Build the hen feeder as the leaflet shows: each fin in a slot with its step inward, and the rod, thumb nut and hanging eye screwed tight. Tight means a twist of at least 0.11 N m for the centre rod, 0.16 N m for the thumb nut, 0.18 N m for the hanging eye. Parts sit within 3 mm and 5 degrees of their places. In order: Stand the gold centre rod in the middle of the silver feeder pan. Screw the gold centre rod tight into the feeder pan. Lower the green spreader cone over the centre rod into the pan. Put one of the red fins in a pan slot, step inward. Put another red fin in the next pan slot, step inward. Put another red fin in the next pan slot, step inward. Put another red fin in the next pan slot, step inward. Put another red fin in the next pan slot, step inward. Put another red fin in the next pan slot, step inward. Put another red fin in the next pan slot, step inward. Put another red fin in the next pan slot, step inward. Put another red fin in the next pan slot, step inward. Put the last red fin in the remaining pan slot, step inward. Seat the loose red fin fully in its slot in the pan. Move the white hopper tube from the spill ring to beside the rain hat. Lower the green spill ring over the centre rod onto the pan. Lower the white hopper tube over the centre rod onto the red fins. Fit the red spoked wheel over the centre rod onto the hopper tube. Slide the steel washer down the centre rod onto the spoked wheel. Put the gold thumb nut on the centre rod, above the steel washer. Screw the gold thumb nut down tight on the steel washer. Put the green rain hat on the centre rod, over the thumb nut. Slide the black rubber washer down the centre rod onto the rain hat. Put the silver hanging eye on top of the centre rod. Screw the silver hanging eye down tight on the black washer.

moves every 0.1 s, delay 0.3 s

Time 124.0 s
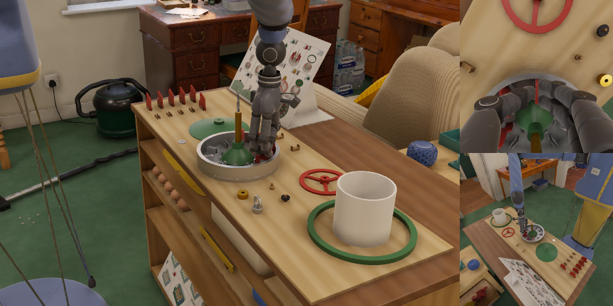C528 R522663565497600496450495413003t500487677i515512679m485513678e503521480

R509482522500503500500
R513492534500505500500e509497532
R509498541500506500500
R501499544500506500500
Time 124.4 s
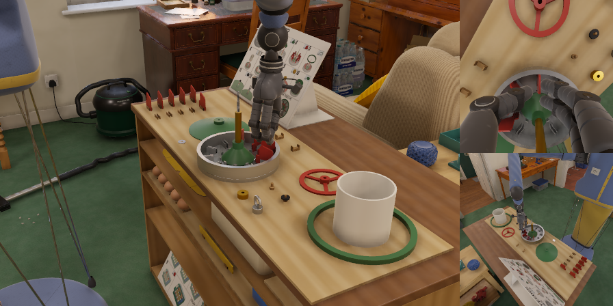C528 R523654567497600496450495414012t500482677i515516679m485517678e503516479

R487499546500507499500
R476499550501508499500
R470499553501508499500e507507541
R468500553501508499500e505506546
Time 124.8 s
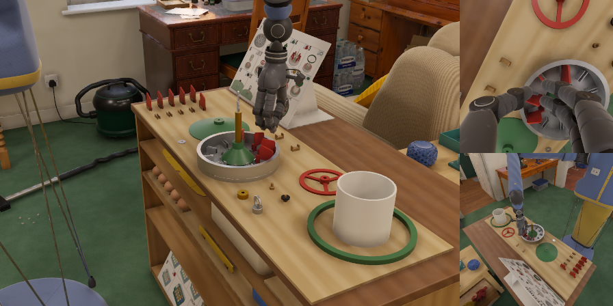C528 R526652585497600496442495419013t500482677i515517679m485517678e507516493

R467500555501508499500
R466501554501508499500
R467498554501508499500
R465500553501509500500e499510548
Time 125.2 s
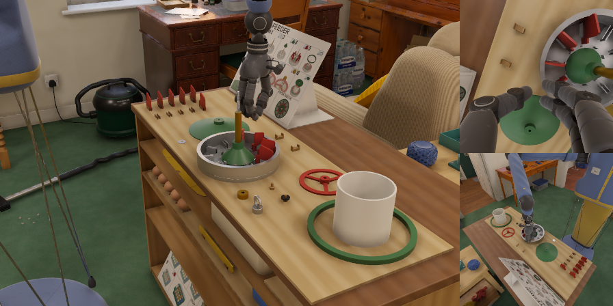C528 R514653608498600497432496426013t500482677i515517679m485517678e510518512

R466500553501509500500e496509551
R467500554501508499500
R466501553501508499500
R466499554501508499500
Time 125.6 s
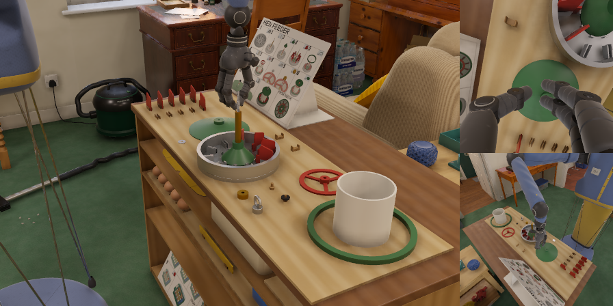C528 R501653631498600498423497436013t500482677i515517679m485517678e510522532

R467500553501508499500e489511552
R466501553501508499500e486510552
R469502548501507500500e485509546
R473503542501506500500
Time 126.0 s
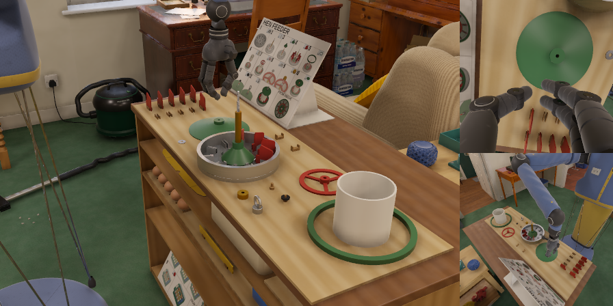C528 R488654653499600499416499445013t500482677i515517679m485517678e507526554

R482505529500505499500
R488507517500503499500
R494505508
hold
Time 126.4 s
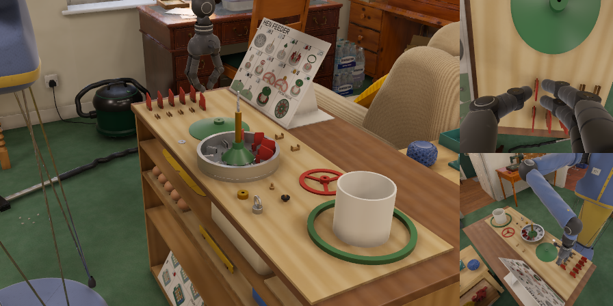C528 R476655673499600500411499454013t500482677i515517679m485517678e501529574

hold
hold
R498508501
R498517501
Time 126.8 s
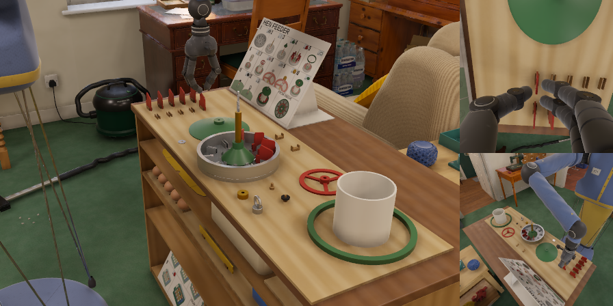C528 R474657676500600500410500456013t500482677i515517679m485517678e499532579

R499521501
R500517501
R499511500
hold
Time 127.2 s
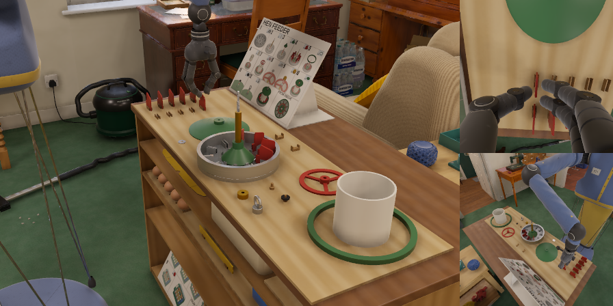C528 R474662676500600499410500455013t500482677i515517679m485517678e498534580

hold
hold
Rt500505500i500494499m500496500
R499499500
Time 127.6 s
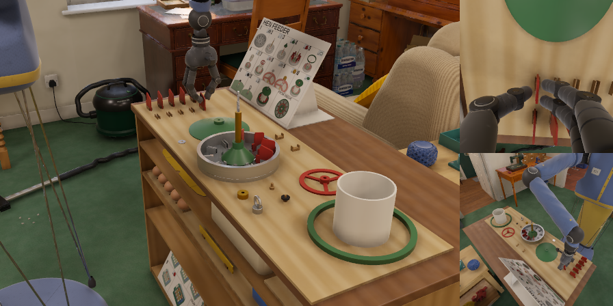C528 R474666676500600500411500455013t500482677i515517679m485517678e498538581

Rt500505500i500494500m500496500
Rt500505500i500495500m500495500
Rt500505500i500495500
Rt500500499i500500499m500495500
Rt500505497i500496498m500498498
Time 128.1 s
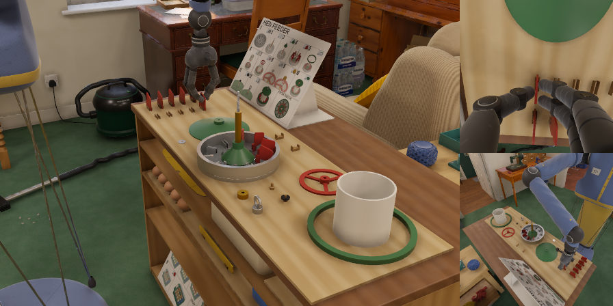C528 R474666676500600500410500455004t500486677i515512678m485513678e498538580

Rt500509496i500493497m500495497
Rt500513494i500490496m500493496
R499497500t500512495
R499489500
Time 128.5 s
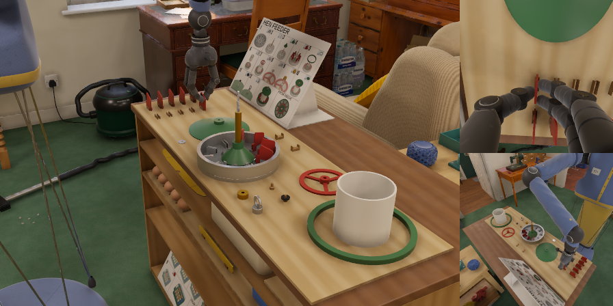C528 R474666676500600500410500455001t500487677i515511678m485511678e498538580

R499479500
R499469501
R499466499e502470499
R503470492e503462494
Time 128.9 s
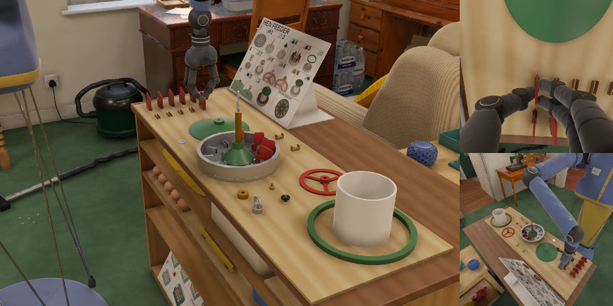C528 R474665676500600500410500455000t500489676i515510678m485511677e498537580

R509478483e506471485
R519485468e512483468
R526489457499501501500e516491456
R531494449e516495450
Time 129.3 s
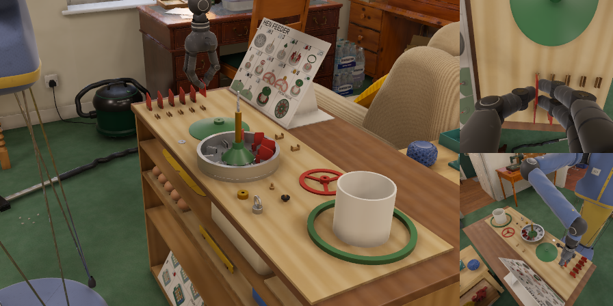C528 R475652675501600500410501455000t500489676i515510678m485511677e499525578

R532494447499500501500e515492446
R531497447499500501500e513495445
R532495448499500501500e510496447
R532495447499500501500e507494448
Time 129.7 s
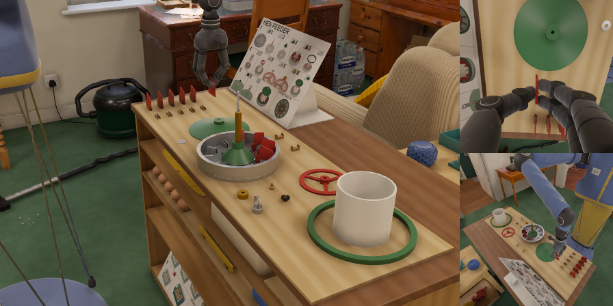C528 R485647658500600500410500456000t500489676i515510678m485511677e505519561

R532496446
R532496447499501501500
R532496446
R531495447e499496451
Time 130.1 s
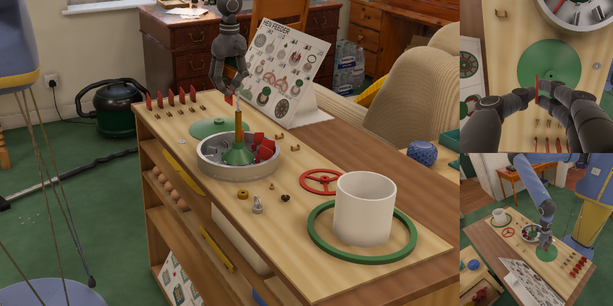C528 R499646635498600499410498456000t500489676i515510678m485511677e509516538

R531495446499500500500e497495452
R531496446499500501500e495495455
R529497445
R526497444499500500500
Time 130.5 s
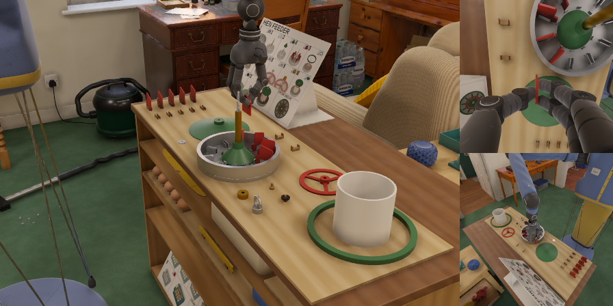C528 R513645612497600499410497457000t500489676i515510678m485511677e509514515

R522497442498500500500
R511498444
R500498448499501501500
R483499455
